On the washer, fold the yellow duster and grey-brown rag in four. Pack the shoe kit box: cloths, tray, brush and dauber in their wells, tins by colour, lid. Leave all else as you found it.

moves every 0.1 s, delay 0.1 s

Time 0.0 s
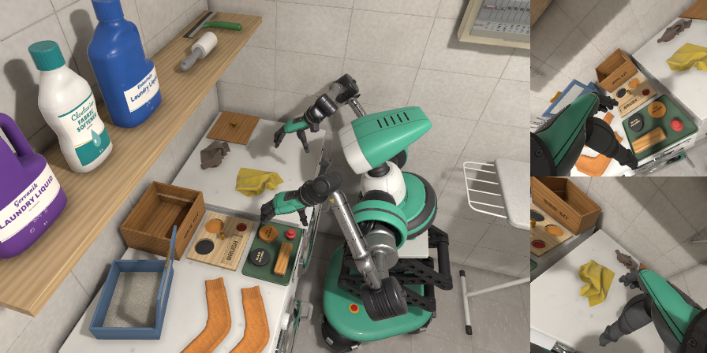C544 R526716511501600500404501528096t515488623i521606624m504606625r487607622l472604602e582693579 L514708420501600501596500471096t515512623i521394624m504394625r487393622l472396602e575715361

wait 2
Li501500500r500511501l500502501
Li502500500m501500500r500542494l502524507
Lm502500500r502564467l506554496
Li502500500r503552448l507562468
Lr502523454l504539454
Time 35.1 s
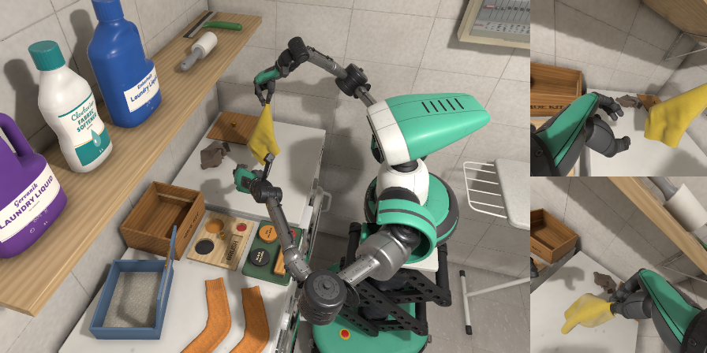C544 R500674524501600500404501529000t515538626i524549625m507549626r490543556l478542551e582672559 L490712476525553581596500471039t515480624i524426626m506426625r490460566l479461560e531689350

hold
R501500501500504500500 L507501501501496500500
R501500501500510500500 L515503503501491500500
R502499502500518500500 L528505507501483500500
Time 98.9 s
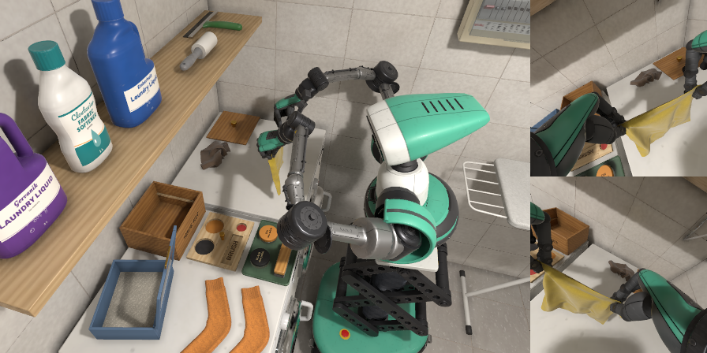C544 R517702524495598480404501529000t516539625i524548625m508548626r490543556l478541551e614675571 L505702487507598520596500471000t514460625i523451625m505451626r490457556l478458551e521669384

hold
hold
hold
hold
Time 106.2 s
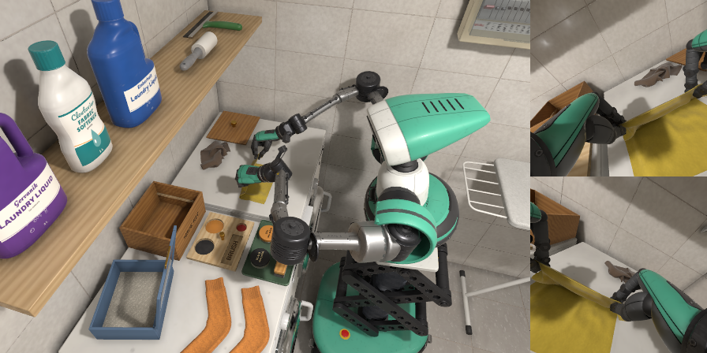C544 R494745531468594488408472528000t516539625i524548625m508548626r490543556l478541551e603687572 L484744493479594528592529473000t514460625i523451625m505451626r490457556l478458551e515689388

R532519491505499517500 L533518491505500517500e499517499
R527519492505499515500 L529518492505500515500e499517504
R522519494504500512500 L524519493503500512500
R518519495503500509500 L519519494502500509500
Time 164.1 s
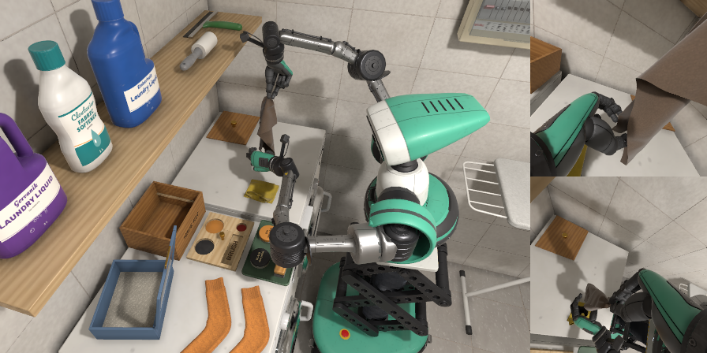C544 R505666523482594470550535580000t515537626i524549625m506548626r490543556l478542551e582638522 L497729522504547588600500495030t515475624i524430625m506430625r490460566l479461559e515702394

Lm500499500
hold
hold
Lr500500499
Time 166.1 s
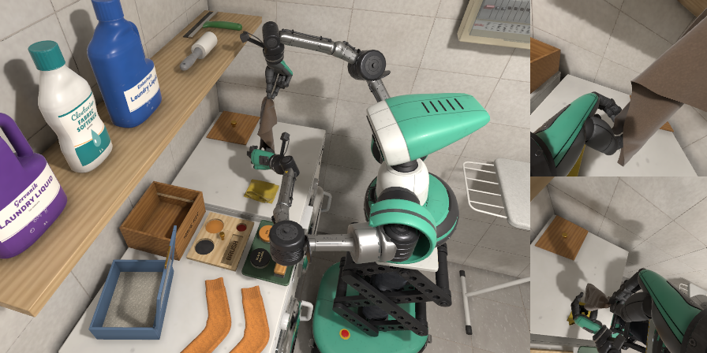C544 R505666523482594470550535580000t515537626i524549625m506548626r490543556l478542551e582638522 L498728523504547588600500496025t515473624i524434625m506433625r490460566l479461560e515702395

Lt500497500i500505500m500505500
Lt500497500i500505500m500505500
Lt500497500i500505500m500505500
Lt500497500i500505500m500505500
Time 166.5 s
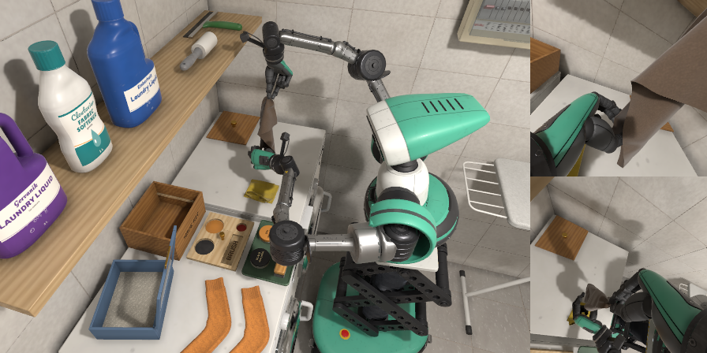C544 R505666523482594470550535580000t515537626i524549625m506548626r490543556l478542551e582638522 L498728523504547588600500496015t515470624i524439625m506439625r490460566l479461560e515702395

Lt500496500i500505500m500505500
Lt500496500i500506500m500505500
Lt500496500i500506500m500505500
Lt500496500i500505500m500505500
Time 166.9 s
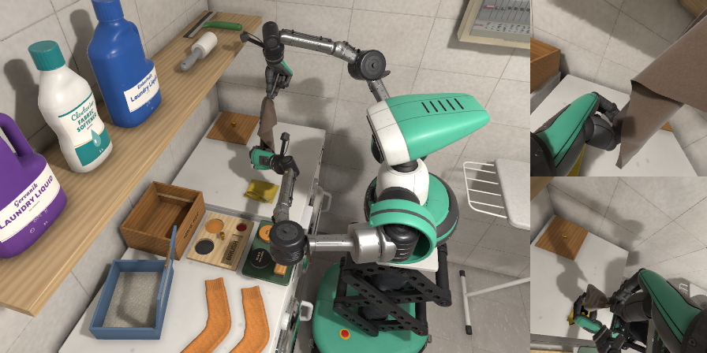C544 R505666523482594470550535580000t515537626i524549625m506548626r490543556l478542551e582638522 L498728523504547588600500496005t515466624i524446626m506445626r490460566l479461560e515702395

Lt500496501
Lt500496500
Lt500495500i500504499m500505500
Lt500493500i500504499
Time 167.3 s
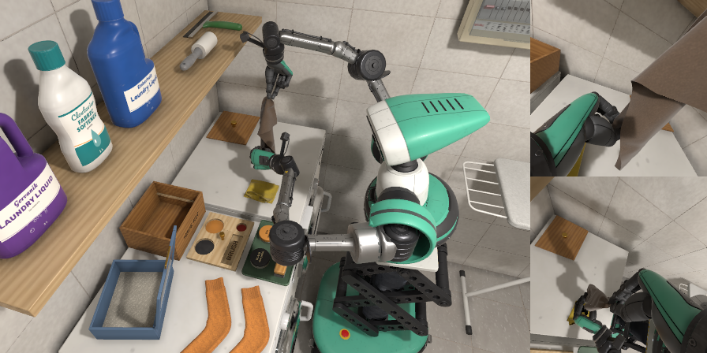C544 R505666523482594470550535580000t515537626i524549625m506548626r490543556l478542551e582638522 L498728523504547588600500496000t515462625i524449626m506449626r490460566l479461560e515702395

hold
Lt500495498i499503499m500503498
Lt500489496i498506498m499507496r500500499l500500499
Lt501484494i497509497m499509495r500500497l501500497
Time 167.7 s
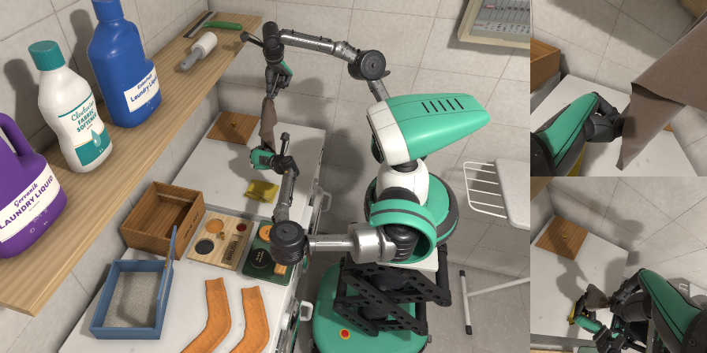C544 R505666523482594470550535580000t515537626i524549625m506548626r490543556l478542551e582638522 L498728523504547588600500496000t515461626i525450626m507451627r490460566l479461560e515702395

Lt501481493i496509496m498509495
Lr500500497l501499497
Lr500500497l501499497
hold
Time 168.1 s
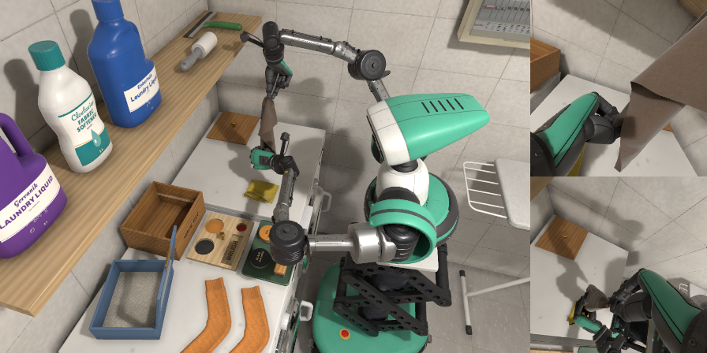C544 R505666523482594470550535580000t515537626i524549625m506548626r490543556l478542551e582638522 L498728523504547588600500496000t515460625i524450625m504452626r490460562l479461556e515702395

Lr500500497l500500498
Lr500499497l500500498
Ll500500498
Lr500499497l500499498
hold
Lr500499498
Ll500499499
Lr499499499
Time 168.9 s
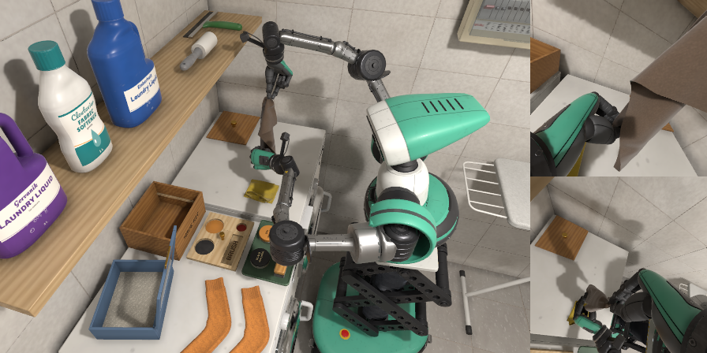C544 R505666523482594470550535580000t515537626i524549625m506548626r490543556l478542551e582638522 L498728523504547588600500496000t514460625i524450625m504452626r490458556l478459551e515702395

R502501503501498500500 L501498500498500500500r499499499
R504502509502493501500e508500514 L503496499496501500500
R509504519503486501500e516502529 L505491499492502501500e500478503
R515507529504479502500e524505541 L508487499488503502500r500499500e501469505
R519509536505474503500e530511549 L511483500484503503500
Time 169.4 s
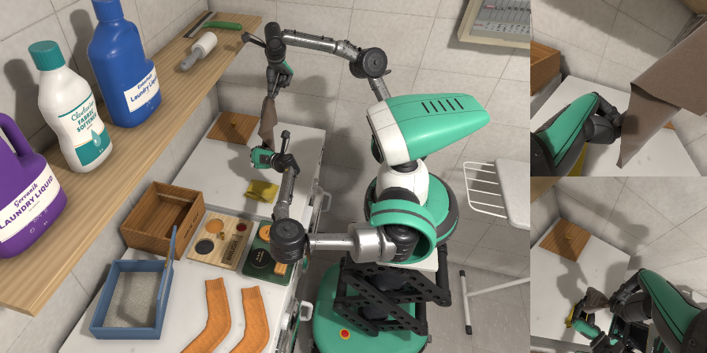C544 R507667526484594471542533585000t515537626i524549625m506548626r490543556l478542551e585638527 L498727522505551586600500494000t514460625i524450625m504452626r490458556l478458551e515698395

R520510540506470503500e531520554 L513483499482504503500
R520510541506469503500e530527553 L513481499482504503500
R520511541507469503500e531532550 L512481498482504503500m501508496
R520514539507469503500e532535544 L513482498481504502500
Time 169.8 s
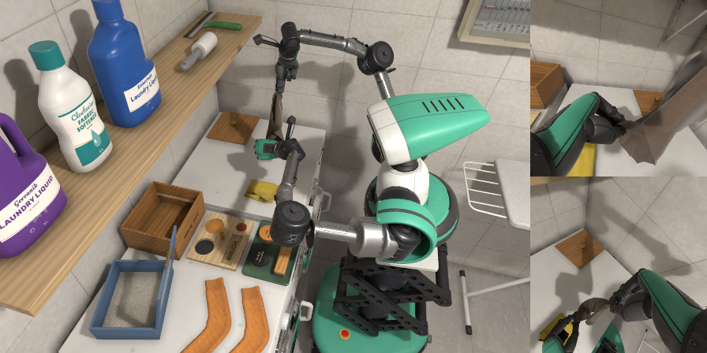C544 R515671542492596473504527596000t515537626i524549625m506548626r490543556l478542551e597645548 L503721521506569572599503489000t514460625i524450625m504453626r490457556l478458551e516684399

R520517536507469503500e532538539 L513483499481504502500
R519524531506469503500e531543535 L514486499482504503500
R518530525506470503500e530549532 L515489498482504503500
R517536521507470503500e531551527 L515491498482504503500
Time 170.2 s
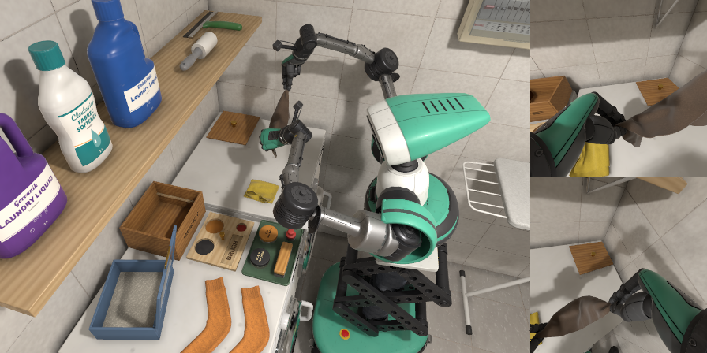C544 R523678556498598480462518591000t515537626i524549625m506548626r490543556l478542551e610660564 L508715520506585552599503483000t514460625i524450625m505453626r490457556l478458551e519673405

R517539519507470503500e533551521 L515492498482504503500
R517540519506469503500 L516492497482504503500
R518540519506469503500 L516492497482504503500
R517539518506470503500 L515493498482504502500
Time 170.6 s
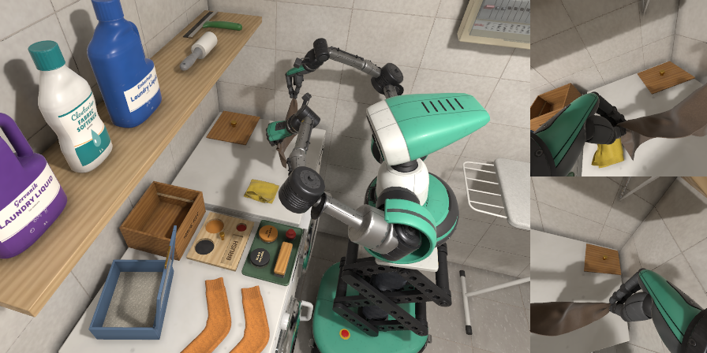C544 R530693565501599488427509568000t516538626i524549625m506548626r490543556l478542551e623680573 L514713518504596529597503477000t514460625i524450625m505453626r490457556l478458551e524667412

R516537516506472503500 L514494498484503502500
R513529513505478502500 L511495499487502502500
R509520509503485501500 L508497499491502502500
R504510504502491501500 L504498499495501501500
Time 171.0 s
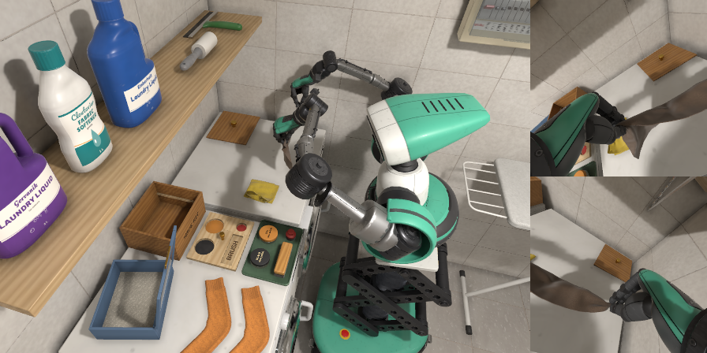C544 R536708572500600496407501536000t516538626i524549625m506548626r490543556l478542551e635696573 L519710517502600508596500473000t514460625i524450625m505453626r490457556l478458551e528663420

R502505501
hold
hold
R500499500
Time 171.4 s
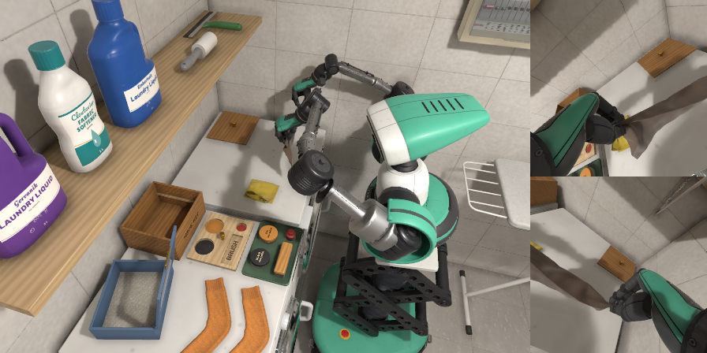C544 R537711573499600498404500529000t516538626i524549625m506548626r490543556l478542551e638698572 L520710516501600503596500472000t514460625i524450625m505453626r490457556l478458551e530662422

hold
hold
hold
hold
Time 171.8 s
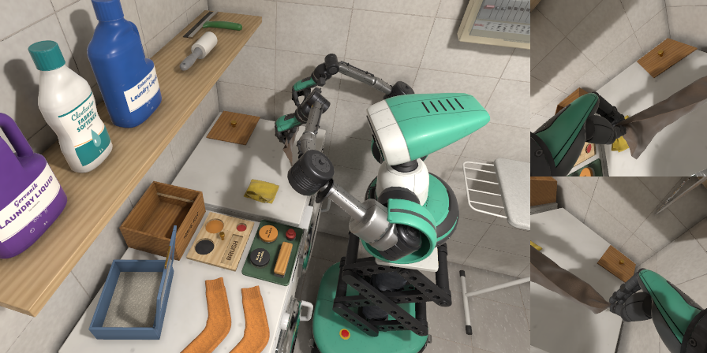C544 R537711573499600498404500529000t516538626i524549625m506548626r490543556l478542551e638698572 L520710516501600503596500472000t514460625i524450625m505453626r490457556l478458551e530662422

hold
hold
hold
hold
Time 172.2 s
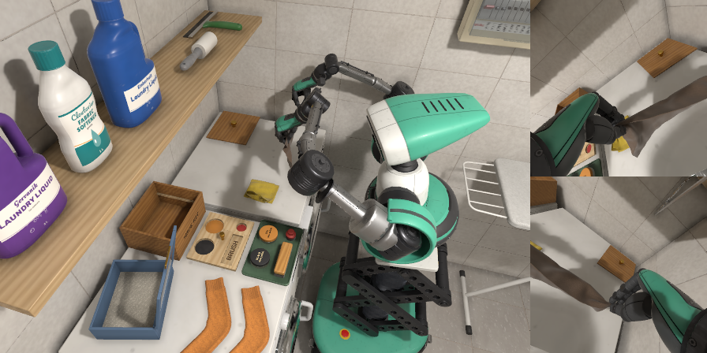C544 R537711573499600498404500529000t516538626i524549625m506548626r490543556l478542551e638698572 L520710516501600503596500472000t514460625i524450625m505453626r490457556l478458551e530662422

hold
hold
hold
hold
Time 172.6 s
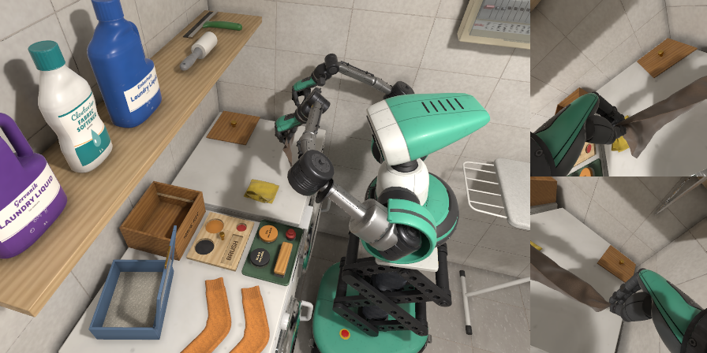C544 R537711573499600498404500529000t516538626i524549625m506548626r490543556l478542551e638698572 L520710516501600503596500472000t514460625i524450625m505453626r490457556l478458551e530662422

hold
hold
hold
hold
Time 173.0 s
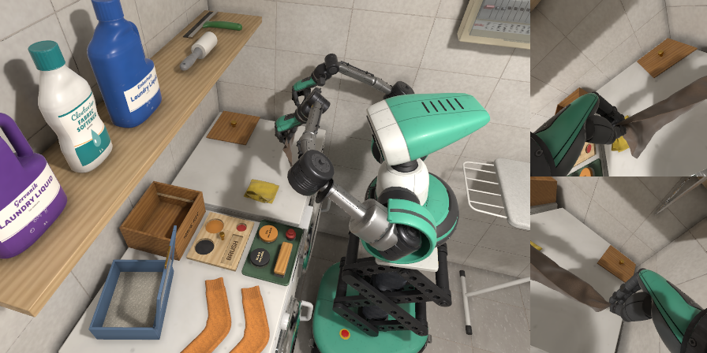C544 R537711573499600498404500529000t516538626i524549625m506548626r490543556l478542551e638698572 L520710516501600503596500472000t514460625i524450625m505453626r490457556l478458551e530662422

hold
hold
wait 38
R502506500 L502506500
R504514501 L504513501
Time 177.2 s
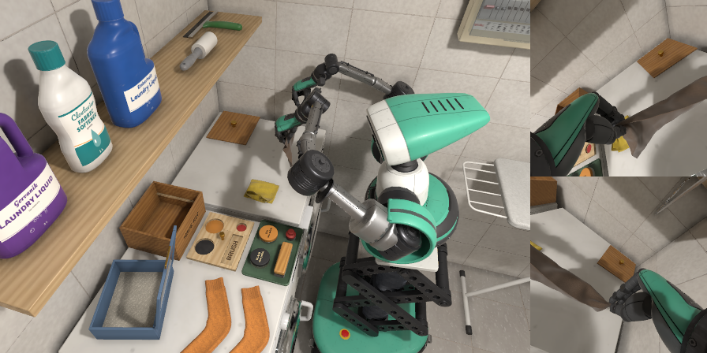C544 R537711573499600498404500529000t516538626i524549625m506548626r490543556l478542551e638698572 L520710516501600503596500472000t514460625i524450625m505453626r490457556l478458551e530662422

R508526503 L508525502499500500500
R510534504 L510534502e493518506
R509540504e516519493 L508540503e488532509
R502539505e511514495 L502540505e488541508
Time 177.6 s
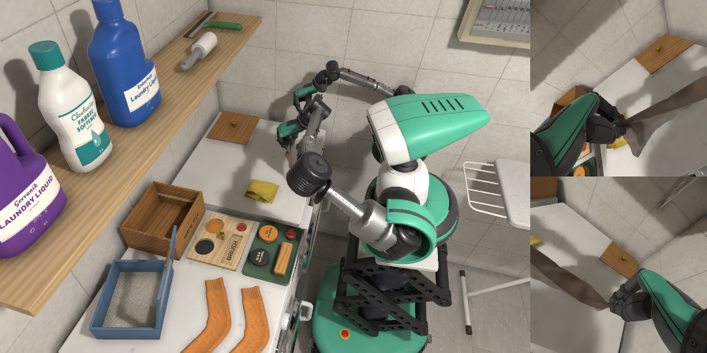C544 R540720574499600498404500529000t516538626i524549625m506548626r490543556l478542551e642703571 L523719517501600503596500472000t514460625i524450625m505453626r490457556l478458551e528666424

R489536507e500503500 L489537507e489540506
R477530509e488490505 L476530509e492536505
R466523511e476480509 L465524510e494530503
R461519512501500500500 L461520511
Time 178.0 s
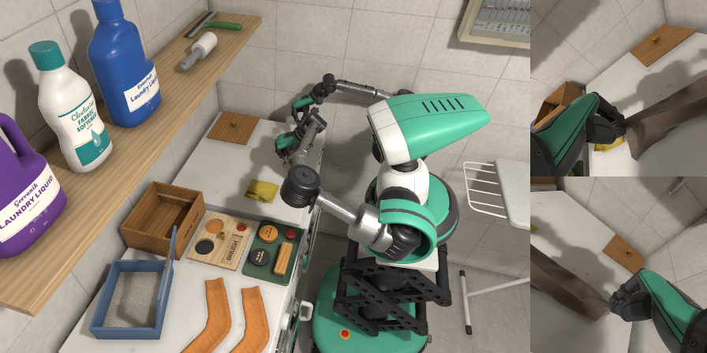C544 R537734577500600497404500529000t516538626i524549625m506548626r490543556l478542551e643704570 L519733519501600502596500472000t514460625i524450625m505453626r490457556l478458551e524681427

R459518512 L459519511
R460518512 L460519511e501523508
R465520510 L465521509e501524507
R473520507 L474521507
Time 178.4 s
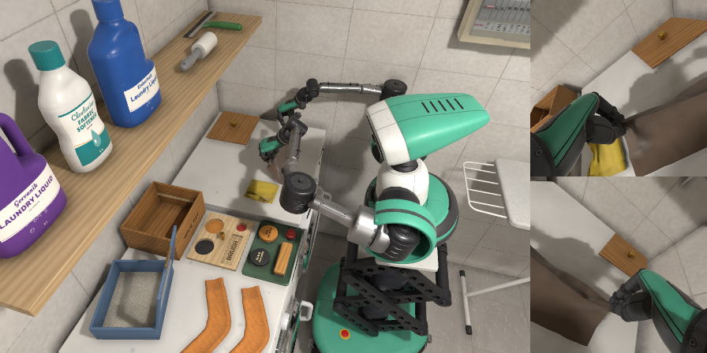C544 R521742582500600498404501529000t516538626i524549625m506548626r490543556l478542551e630695574 L504741524501600502596499472000t514460625i524450625m505453626r490457556l478458551e523690429

R485514503 L486514504
R496505501
R503498499 L503498500
R504497499 L504497499
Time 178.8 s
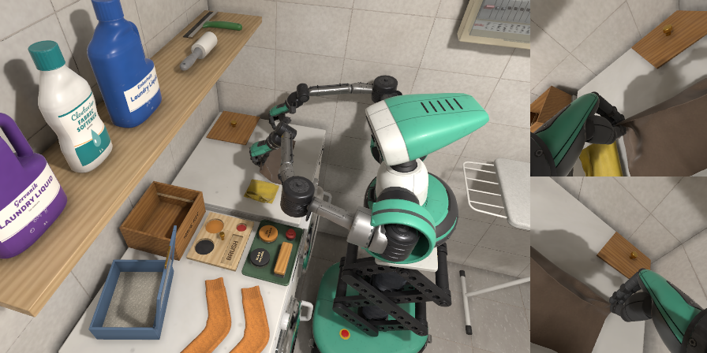C544 R514748584500600498404501529000t516538626i524549625m506548626r490543556l478542551e622692574 L497748526501600502596499472000t514460625i524450625m505453626r490457556l478458551e524695431

R502498499 L503498499
hold
hold
hold
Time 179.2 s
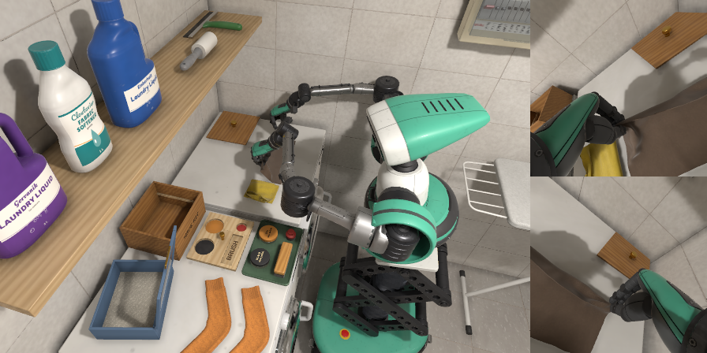C544 R515748583500600498404500529000t516538626i524549625m506548626r490543556l478542551e623693574 L498747526501600503596500472000t514460625i524450625m505453626r490457556l478458551e524695431

hold
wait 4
R501499499 L501499499500500501500
R505500498501500503500 L505500497501500504500
R510501497502500506500 L511501495502500507500e496503492
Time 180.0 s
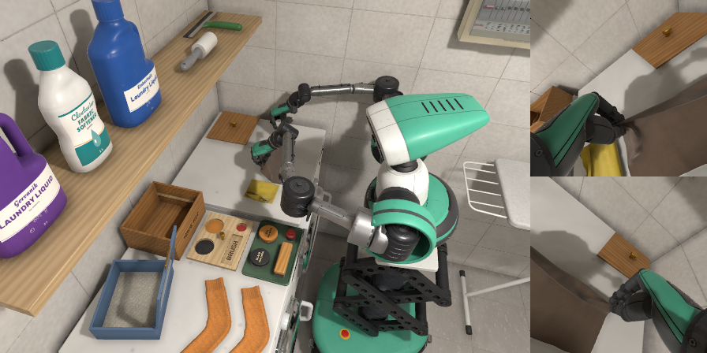C544 R515748583500600498404500529000t516538626i524549625m506548626r490543556l478542551e624693574 L498747526500600503596501472000t514460625i524450625m505453626r490457556l478458551e524695431

R518503495503500511500 L520503491503500513500e494507487
R524504492504500515500 L528505487505500518500e494515488
R529509491505500518500 L533510484506500522500e496523490
R529512490506500519500 L534513485506500523500e500530495
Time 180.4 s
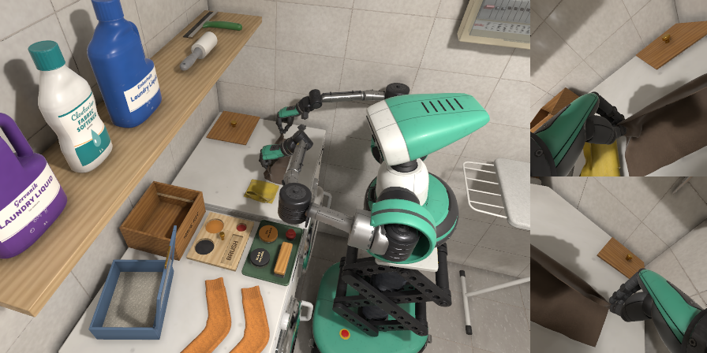C544 R522749581483599503406483529000t516538626i524549625m506548626r490543556l478542551e636700573 L506748522481598509594521472000t514460625i524450625m505453626r490457556l478458551e522698427

R525515492505500519500 L530516487506500523500e504534500
R520517494505500518500e537518480 L524518491506500521500e506536503
R513516496504500514500 L516517494505500517500e507532503
R508513497503499510500 L509514497503499513500e508527503
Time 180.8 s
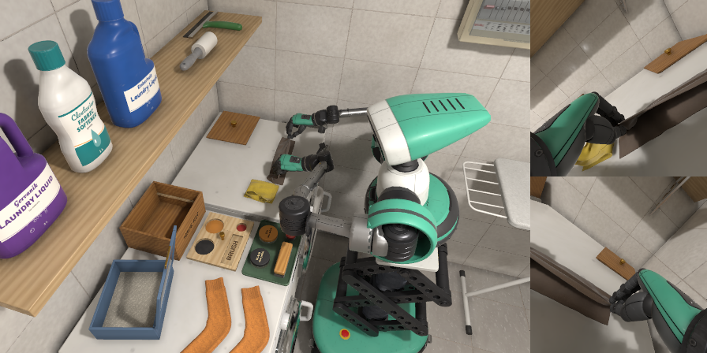C544 R530755578459590511414457527000t516538626i524549625m506548626r490543556l478542551e654710565 L516754518453587517583550475000t514460625i524450625m505453626r490457556l478458551e522710425

R502506498502499507500 L504508498502499508500e506518501
R502505499 L502505499501500504500e504513500
L501502499500500502500
hold
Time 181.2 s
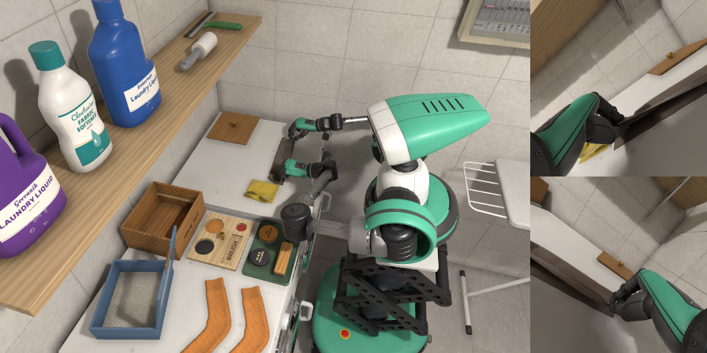C544 R531757578452587512417450525000t516538626i524549625m506548626r490543556l478542551e658715561 L517757517445581520578559477000t514460625i524451625m505453626r490457556l478458551e525718426

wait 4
Lm500507496
Rt500510496i499500499m500500497r500499502l500499501 Lt502491496i500502499m501500498r500501502l500501501e501504498
R500499500t500495498i501513501m501513499r500499504l501499503 Lt501507499i501486502m501486500r500503504l501502506
Rt499485499i501519501m500521500r500498508l501497506 Lt500517499i500480500m500479500r500502508l501502505
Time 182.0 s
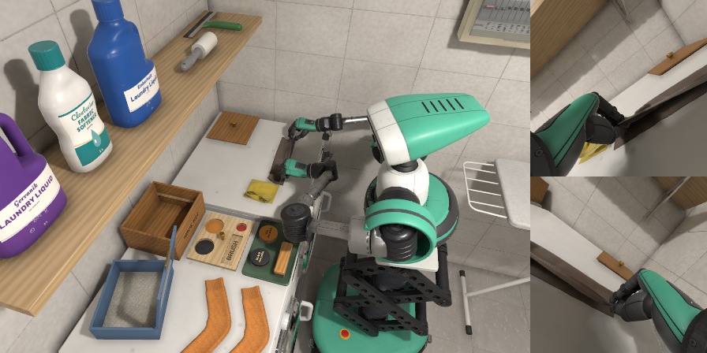C544 R531757578452587512417450525000t516538625i524550626m506549626r490543556l478542551e659714561 L517757517444581519577559477000t515460625i524450625m506452625r490457556l478459551e525719426

Rt499481500i500520500m500522500r500499505l501498507 Lt499520500i499483499m500479500r500501505
Rt499486500m500514500 Li499487499m500486500l500500502
Rt500490500m500505499r500500502 Li500494500r500500502l500500502
Rt500492501r500500502l500500501 Lt500506501m500498500
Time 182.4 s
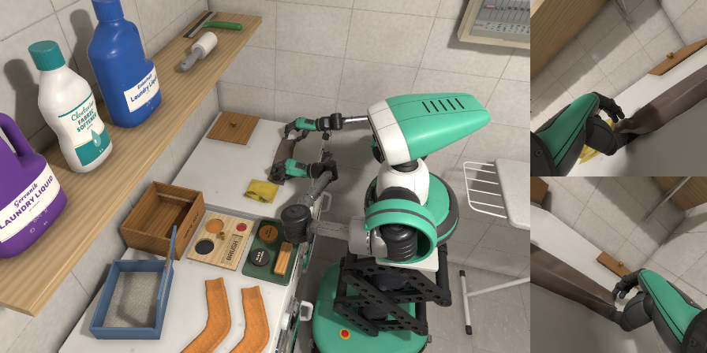C544 R531757578452587512417450525030t515527624i524570626m506572625r490541563l479539558e658714561 L517756517444581519577559477028t515474624i524431625m507430625r490459563l479461556e525720426

Rt500492501m500499500r500500502 Lt500506501r500500502l500500502
Rt500492502 Lt500507501r500500502
Rt500491502r500499501 Lt500507501e501504499
Rt500491501 L500501500t500508501l501500501
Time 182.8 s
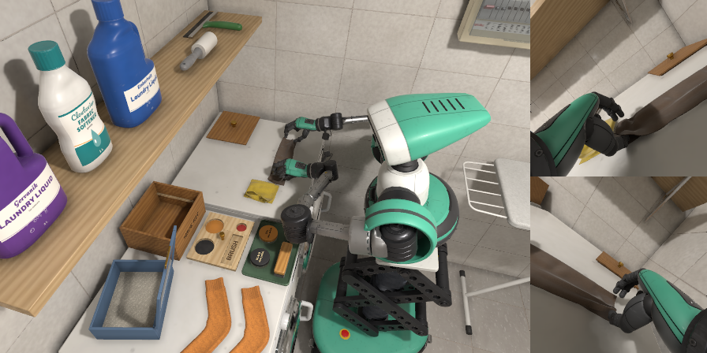C544 R531757578452587512417450525033t515524624i524572626m506572625r490541565l478539559e658714561 L517756517444581519577559477032t515475624i524428626m507428625r490459566l478461559e525720426

Le502509497
Rt500490501 L500501500t499508501
R501502500 L500501500t499508501e502511497
R502500500500498499500 L501499500e502510497
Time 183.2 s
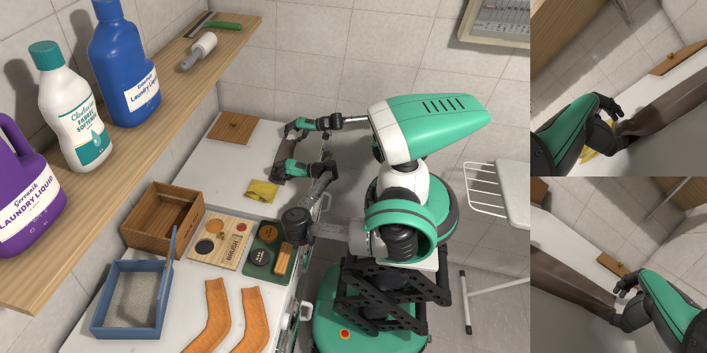C544 R531756578452587512417450525034t515523624i524572626m506572625r490540566l478539559e658714561 L517756517444581519577559477034t515477624i524428626m507428625r490459566l479461560e526722425

R504498501500496499500t500490501 L502498499499500499500t499508501e503510497
R506495501499492498500 L505493498499500498500e504509497
R508491500499488497500 L507491498499500497500t500505501e504511497
R507490499500488497500t500497500e497460506 L507490498t500501500e503508499
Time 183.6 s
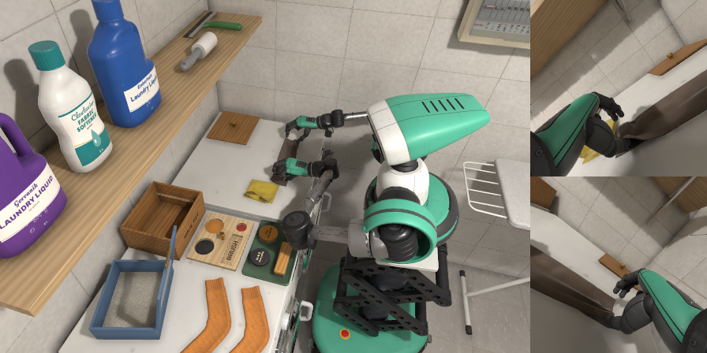C544 R533755578453588508414452519042t515515625i524572626m506572625r490540566l478539559e659709562 L518754516446582518579557476041t514484625i524428626m507428625r490459566l479461560e527726424

R503490499500490499500t500505500e496468504 L505491498499500498500t501495500
R501492500500493499500t500508500e495477503 L503492499499500498500t501494499
R502494500500493498500e496482502 L503492499499500497500
R501492501500490496500e496494502 L500489499499500495500
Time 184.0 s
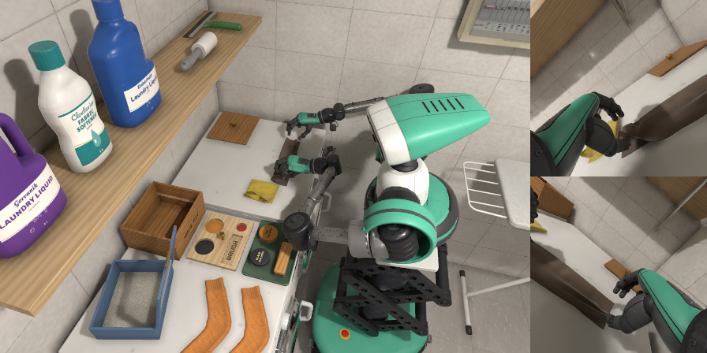C544 R535752577454589502411454507038t515519625i524572626m506572625r490540566l478539559e658695564 L520751516449584517580554476037t515480625i524428626m507428625r490459566l479461560e527727424

R498485501501482494500t500502499e492506505 L494478498497501489500t500499500e493489497
R493479501502475492500 L487470491496503485500e488484488
R492478500502472490500 L485469476496508486500e483486470
R494482498503474489500 L484473461498511489500e482493451
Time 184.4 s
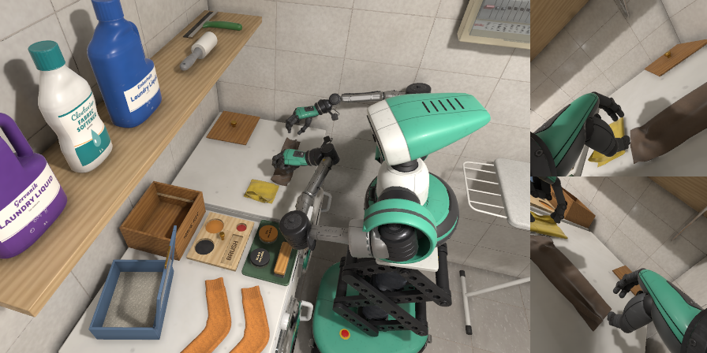C544 R534746578463593493409462483035t515522624i524572626m506572625r490540566l478539559e654696566 L518742513462591515587540471036t515479624i524428626m507428625r490459566l479461560e525724422

R498486495504477489500 L485475452500513491500e485497439
R502489492506480490500 L486476448500514492500e491497433
R505491491506482491500 L487478447500515493500e497497431
R505492491506483491500 L486478448500515493500e504499433
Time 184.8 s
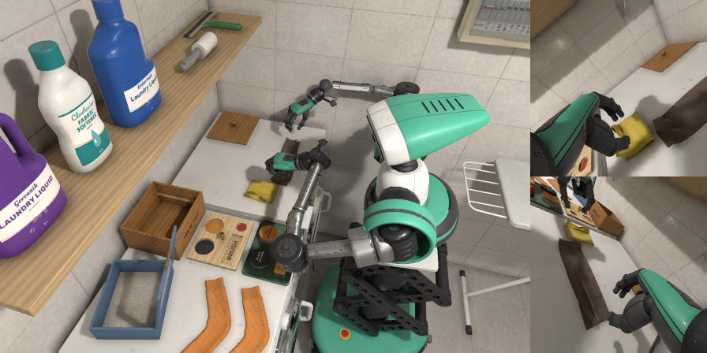C544 R534741575479597490415477453035t515522624i524572626m506572625r490540566l478539559e644697571 L512733495477595519584529455035t515479624i524428626m507428625r490459566l479461560e519722400

R504494492506483491500 L486478448500514493500e510500436
R503495492505482492500 L485478448500514493500e514496438
R501499494504482495500 L485478448500515493500e518491440
R499503497503481497500 L487480452500514493500e519489447
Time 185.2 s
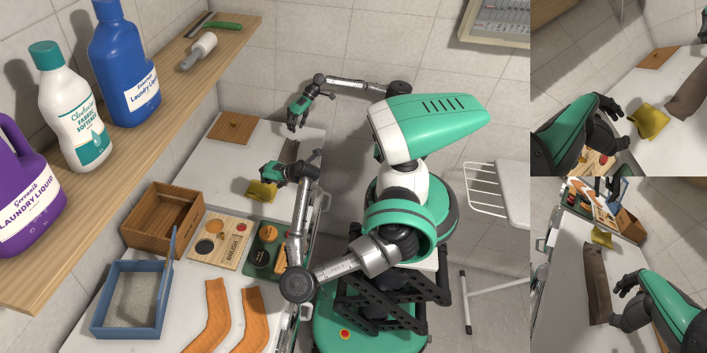C544 R536738572492599494427490432035t515522624i524572626m506572625r490540566l478539559e637697573 L507724474490597523576523439035t515479624i524428626m507428625r490459566l479461560e522721374

R498506500502480498500 L489482460501511494500
R497508501501480498500 L492487471501508495500
R496508501501480499500 L495493485500504497500
R496508501501481499500 L498498495
